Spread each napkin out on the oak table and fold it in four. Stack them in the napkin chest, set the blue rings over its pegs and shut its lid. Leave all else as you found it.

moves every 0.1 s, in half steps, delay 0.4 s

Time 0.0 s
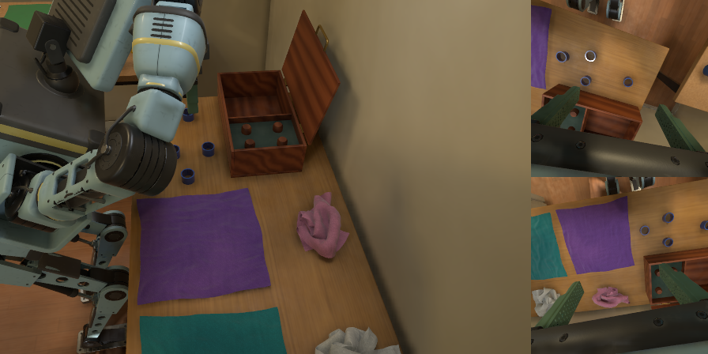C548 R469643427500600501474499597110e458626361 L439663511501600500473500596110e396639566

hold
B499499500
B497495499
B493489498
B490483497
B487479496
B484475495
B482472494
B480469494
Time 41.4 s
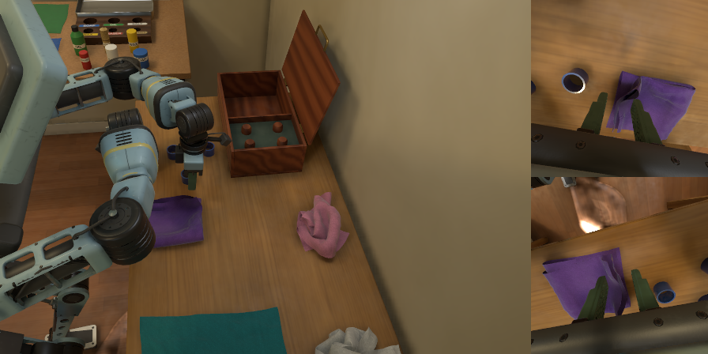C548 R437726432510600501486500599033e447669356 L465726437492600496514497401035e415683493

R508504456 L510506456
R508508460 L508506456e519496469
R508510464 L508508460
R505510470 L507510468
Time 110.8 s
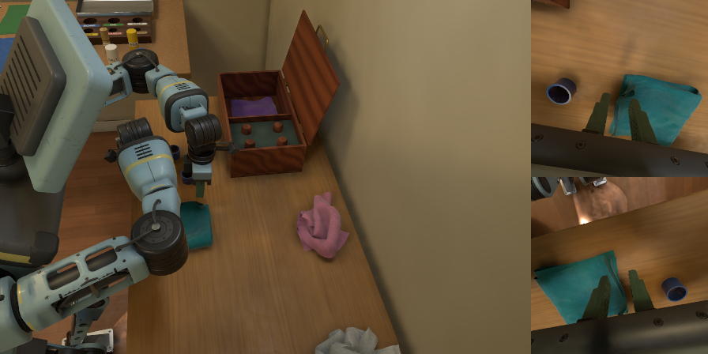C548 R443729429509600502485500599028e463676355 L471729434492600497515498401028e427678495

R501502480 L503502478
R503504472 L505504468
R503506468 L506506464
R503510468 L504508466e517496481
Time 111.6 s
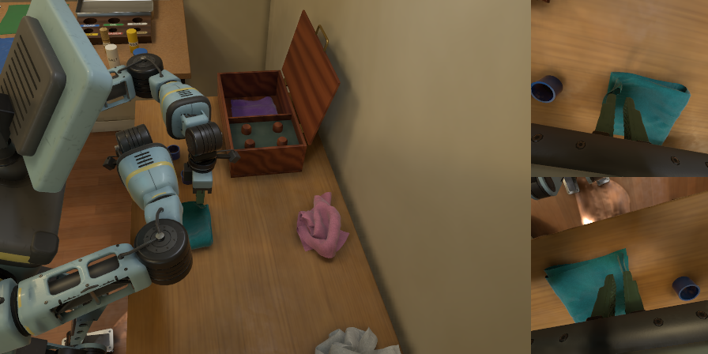C548 R444731421509600502485500599013e466676349 L472731425492600497515498401013e432678490

R501534488 L501528488
R502532494 L500528494
R500528502 L500526500
R497518516 L497522514
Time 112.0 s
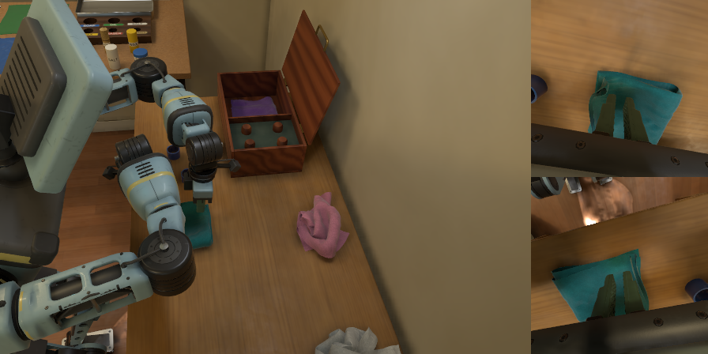C548 R444736417509600502485500599013e468678346 L473735421492600497515498401013e435680487

R495512528 L495518530
R492510536 L494514538
R492508536 L494510536
R495504530 L495506530
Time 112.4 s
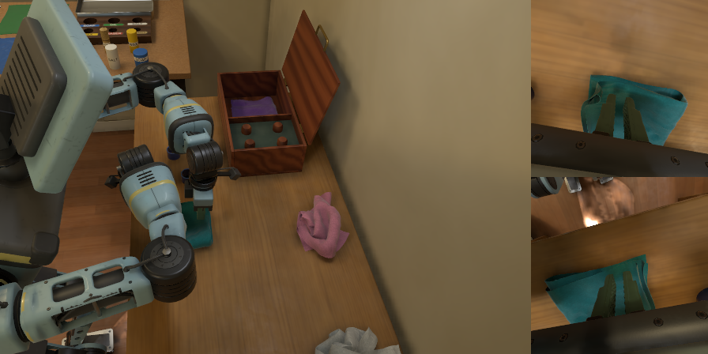C548 R444741419509600502485500599013e468682346 L472741422492600497515498401013e434683487

R497498522 L497498522
R497486514 L497486512
R500476506 L500476506e496480506
R500474502 L500474502
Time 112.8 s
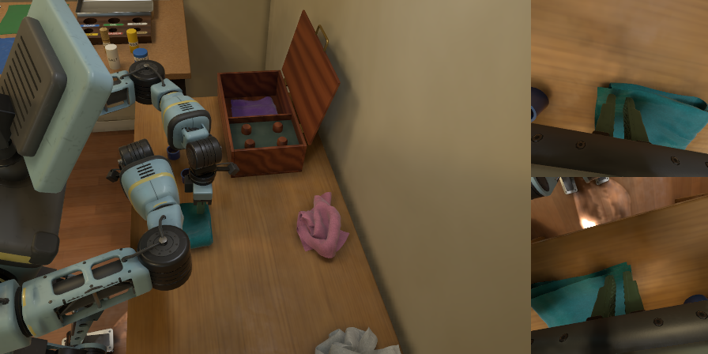C548 R443743425509600501485500599013e464683353 L471743429492600497515498401013e430684493

R500478502 L500478502
R500486502 L500486502
hold
L500500500
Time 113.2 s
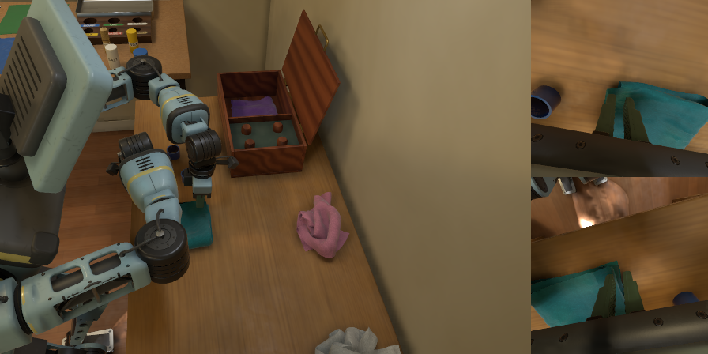C548 R442738427509600502485500599013e464681355 L471738431493600497515498401013e429681494

hold
R500498496 L500500498500500500521
R499490480500500502500 L500494494502500498500
R500480462500500504500 L499486488
R501472444500500504500 L499478482504500496500
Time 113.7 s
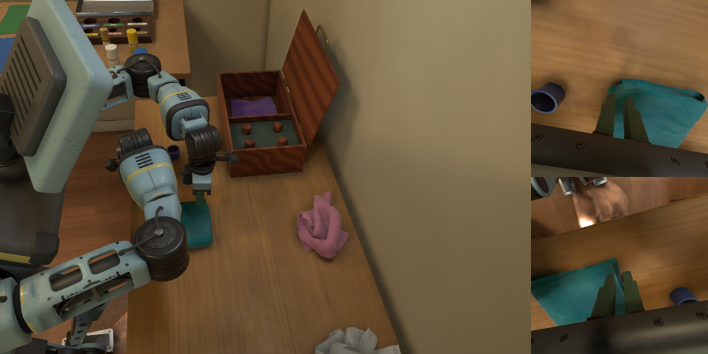C548 R442737427509600502485500599013e464680355 L471737431492600497515498401013e429681494

R501468432500500506500 L499476480504498496500
R505464426498500506500 L497476476506498496500
R510462422498500506500 L495478474506498496500
R512464420498500506500 L495482472506500496500
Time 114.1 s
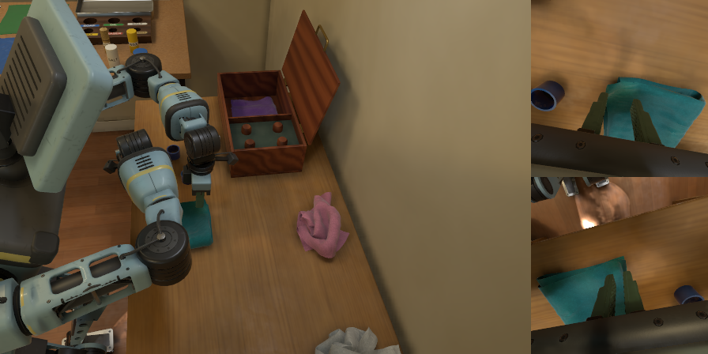C548 R442734421507600502485499599013e467678348 L471735429493600498515499401034e430679492

R514466423498500506500 L495486472504500496500
R518468423498498506500 L495492470504498496500
R522472423 L495498468
R526472423498500502500 L493500468
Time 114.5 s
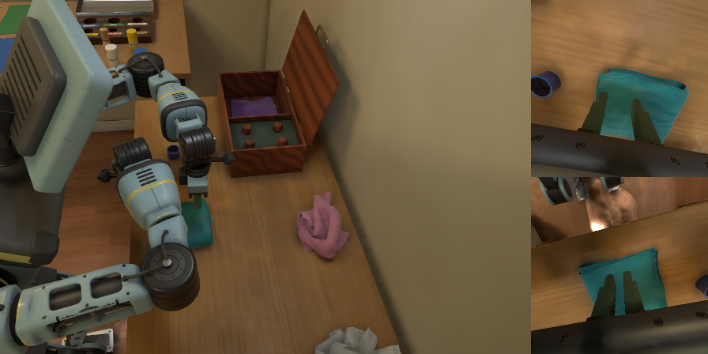C548 R444725402503600501485499599013e472675332 L470729423497600503516503401034e433676488

R527472425 L494500466
R531474425e494486416 L492502464e515490473
R535474426 L492504464e515492473
R537476426 L492504462
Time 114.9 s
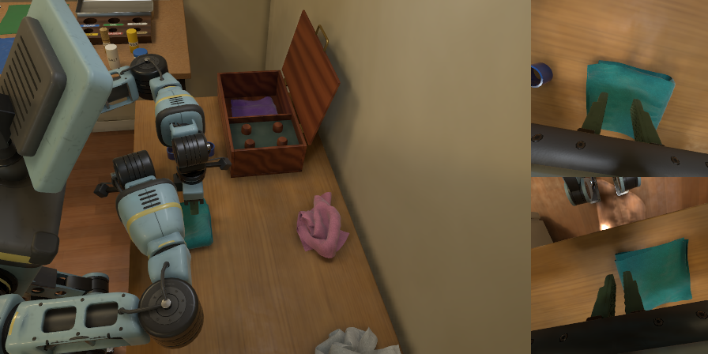C548 R447719387500600501484499599013e474673313 L469728417499600505517505402034e437675483

R541476426500498500500 L490506459
R545478428 L490508459
R547480430 L490510459
R547482434498500500500e473490437 L490512461e509504484
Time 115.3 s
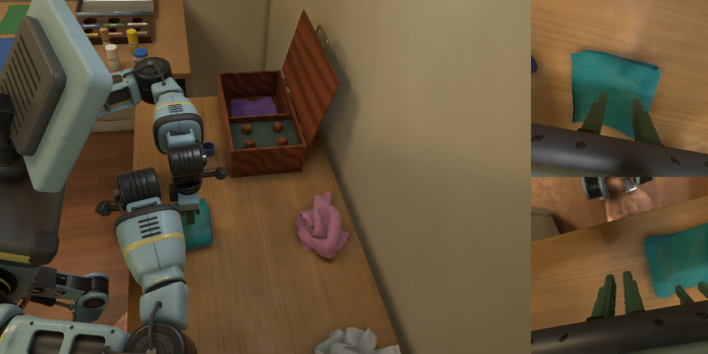C548 R454713370500600501484499599013e471672295 L467729409499600505517505402034e440674477

R545484442e471476443 L492514464
R536488456e474480457 L493512470502500500500
R528494467 L495510478
R515496483 L496506490
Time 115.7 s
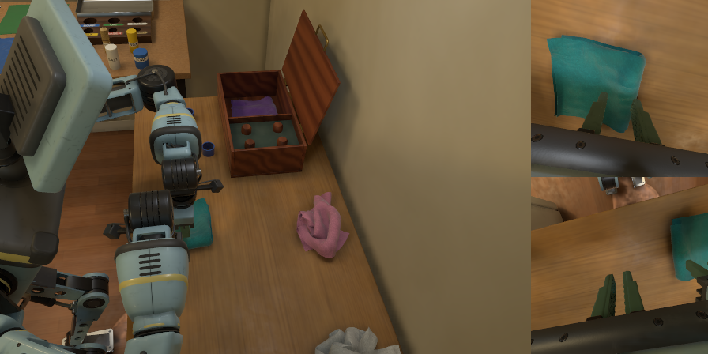C548 R464708354500600501483499599013e465671278 L465730400499600504517505402034e444675470

hold
R500500500
hold
hold
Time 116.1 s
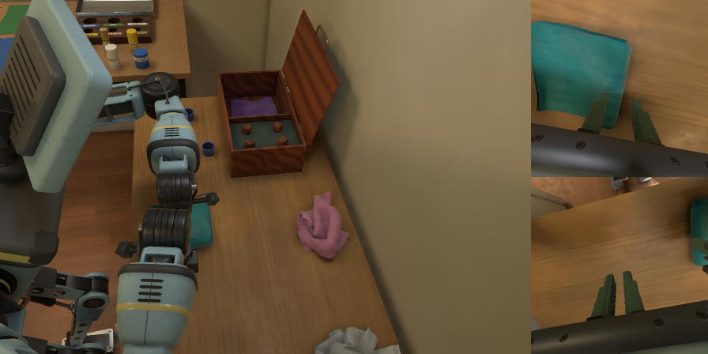C548 R471706345500600501483499599013e461669271 L463733394499600505517505402034e446676465

hold
L500516502
L502530504500498500500
L502536506500496500500
L502536506500496500500
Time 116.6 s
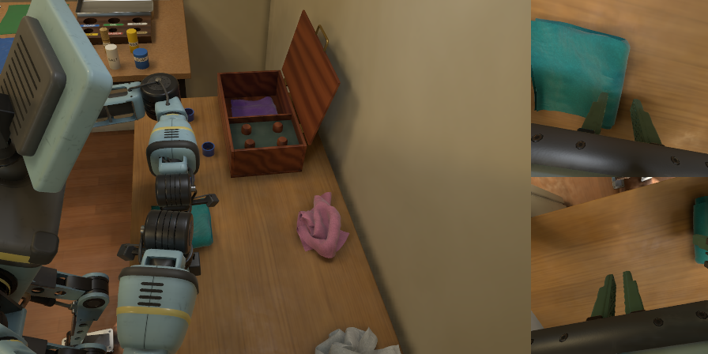C548 R471705345500600500483500599013e461669271 L463733394499600505517505402034e445676466

L500536506500496500500
L500534504
L500522502
hold
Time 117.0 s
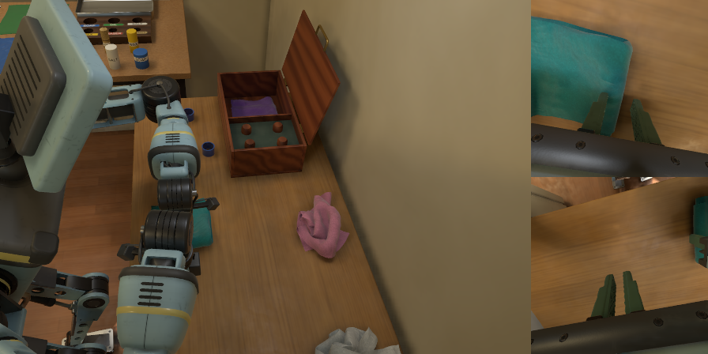C548 R471706345500600500483500599013e461669271 L464740395499600505519505402034e445681466

hold
L500504500500498500500
hold
hold
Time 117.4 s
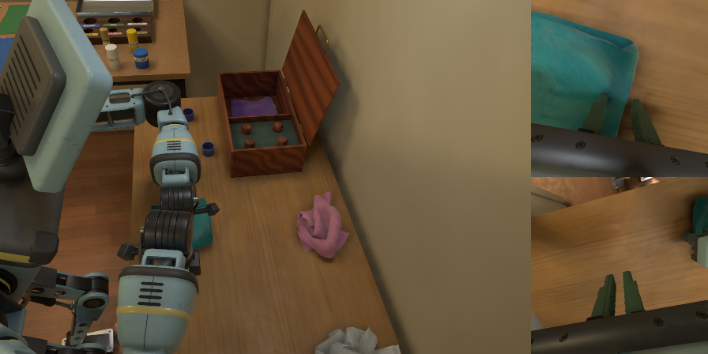C548 R471705345500600500483500599013e461669271 L464745396499600505520505402034e445683467

L500504506500500500492
L500504510
L497504512500500500492
L497504512
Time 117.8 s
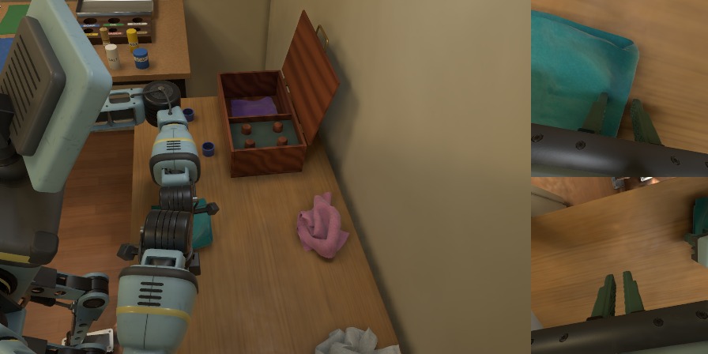C548 R471705345500600500483500599013e461669271 L464745396499600505521505402034e445683467

L498504510500500500492
L498504508
L498506506500500502494
hold
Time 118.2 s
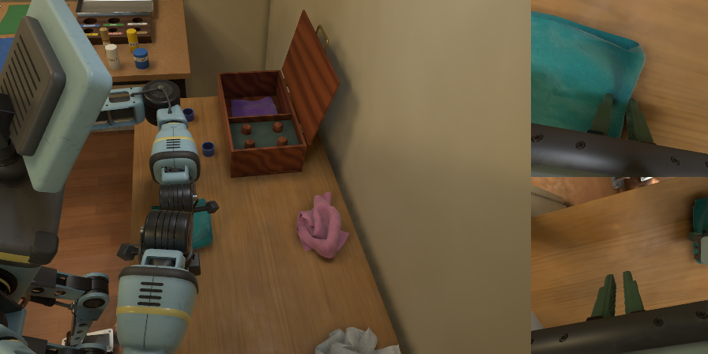C548 R471705345500600500483500599013e461669271 L463745398499600505521505402020e444683469

hold
L500488506
L498468510502500500495
L499448512e495466512
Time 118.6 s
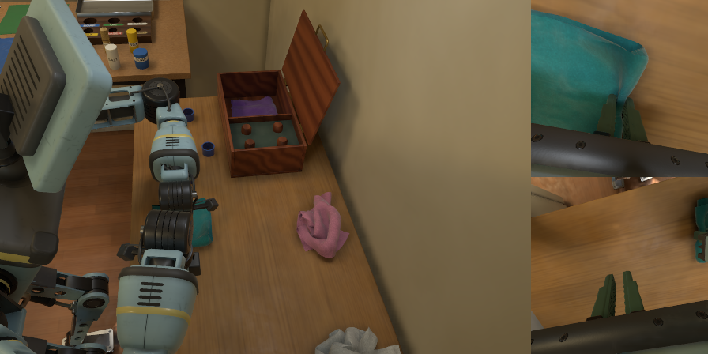C548 R471705345500600500483500599013e461669271 L463745399499600504521505402012e444683470

L499438516500500500500e493460514
L499434518e489460522
L499432522
L503432526498500500500
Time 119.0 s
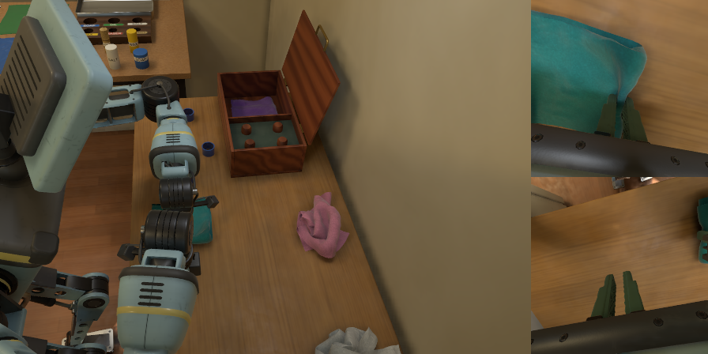C548 R471706345500600500483500599013e461669271 L463740400499600505521505402011e443679472

L505434530496500500500
L506434534
L508438536498500500500
L512438539496500500500
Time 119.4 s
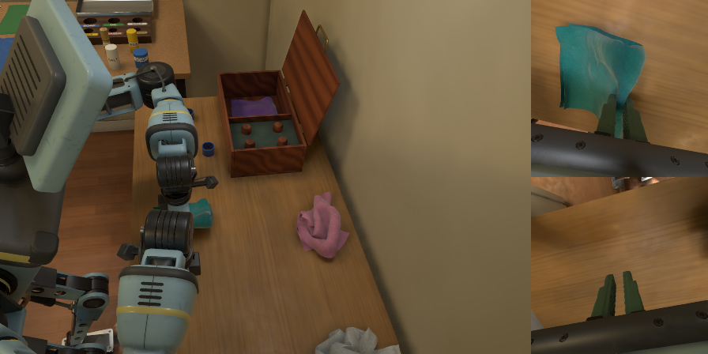C548 R471705345500600500483500599013e461669271 L463723405499600504521504402011e440671476

L514438539e477468525
L516440539498502498500
L518442537
L522444537
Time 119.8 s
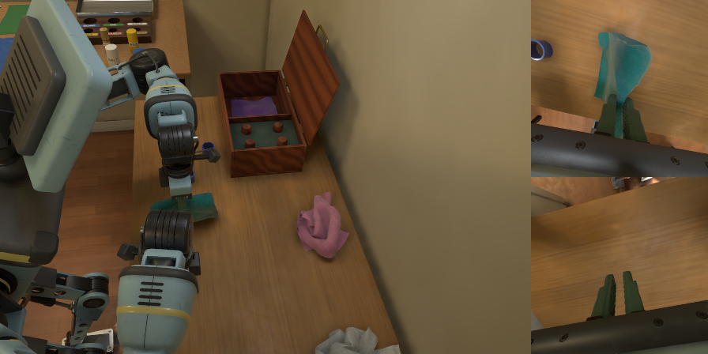C548 R471706345500600500483500599013e461669271 L465709413500600501521501402011e436666483

L524446537500502498500e482464509
L528446537500502496500e478456509
L532444540e482464505
L536448540500502496500e490476500
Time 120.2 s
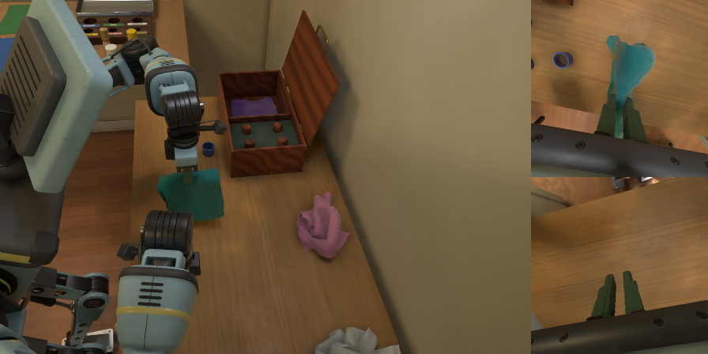C548 R471705345500600500483500599013e461669271 L468697421501600500520500402011e432660486

L538450540502502496500
L538454536e496476490
L535460532502502498500e492470490
L529468525500502496500e492472492
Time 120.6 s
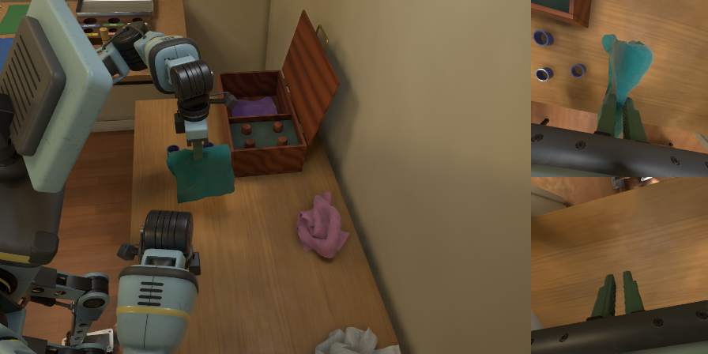C548 R471706345500600500483500599013e461669271 L474685429502600500519499402011e428652487

L523478519
L514488511
hold
hold
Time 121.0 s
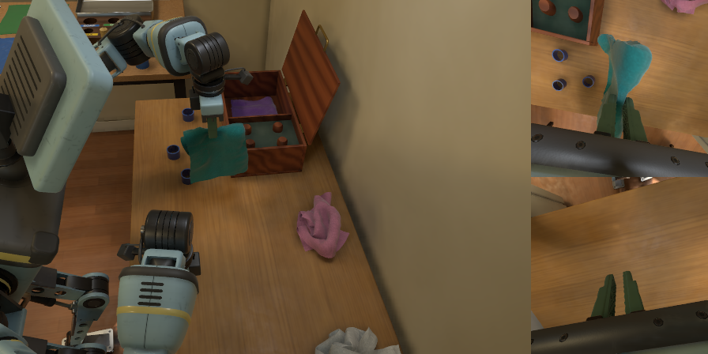C548 R471705345500600500483500599013e461669271 L483675438505600501517500402011e427647485

hold
hold
hold
hold
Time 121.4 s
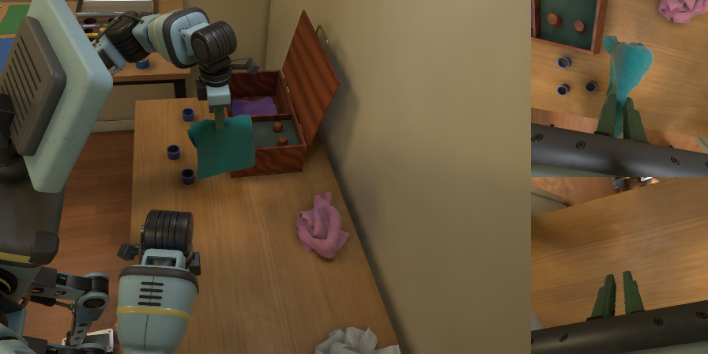C548 R471706345500600500483500599013e461669271 L485673439505600500517499402011e427646485

hold
hold
hold
hold
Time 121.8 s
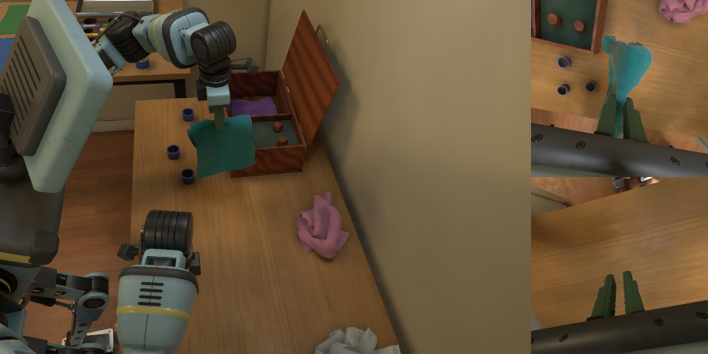C548 R471706345500600500483500599013e461669271 L485673439505600500517500402011e427646485

hold
hold
hold
hold
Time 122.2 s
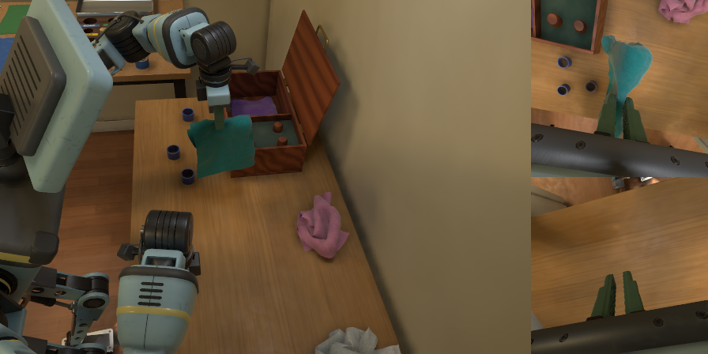C548 R471706345500600500483500599013e461669271 L485673439505600500517500402011e427646485

hold
B501503500
B502508500
B503514500
B505519500
B506523500
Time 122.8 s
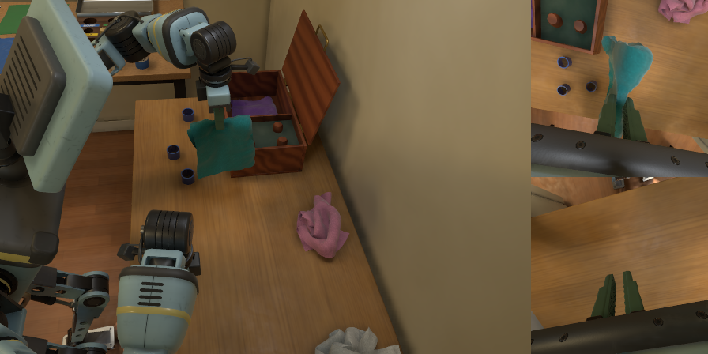C548 R471706345500600500483500599013e461669271 L485673439505600501517500402011e427646485

B507526500
B507530500
B508533500
B509534500
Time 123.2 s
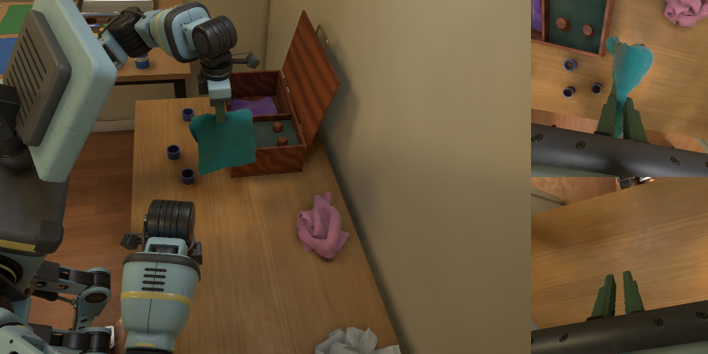C548 R472706355500600500483500599013e462669279 L485673449505600501517500402011e428646493

B509535500
B509535500
B509535500
B509535500
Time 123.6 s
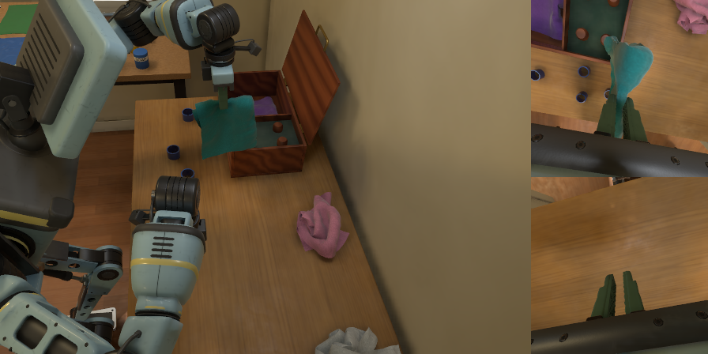C548 R472705368500600500483500599013e462669294 L486673462505600500517499402011e429646508

B508533500
B507531500
B507527500
B506523500
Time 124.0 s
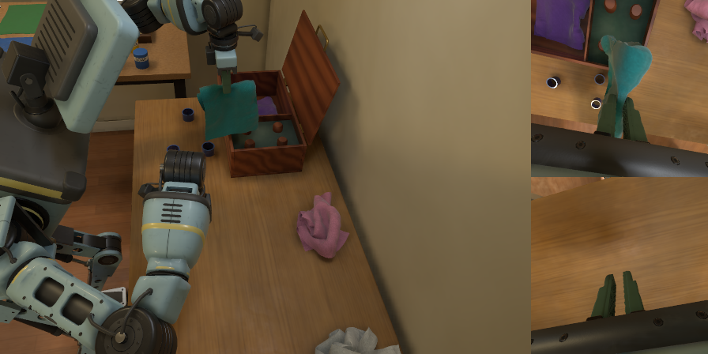C548 R474705384500600500483500599013e463669310 L487673478505600500517499402011e430646524

B505519500
B504515500
B503510500
B501505500
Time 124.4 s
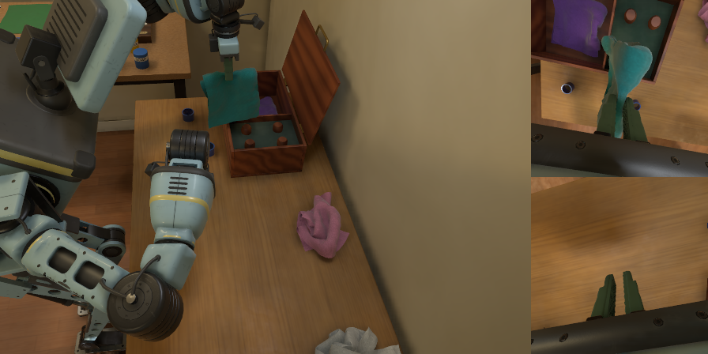C548 R474705397500600500483500599013e464669323 L488673491505600500517499402011e430646537

hold
hold
hold
hold
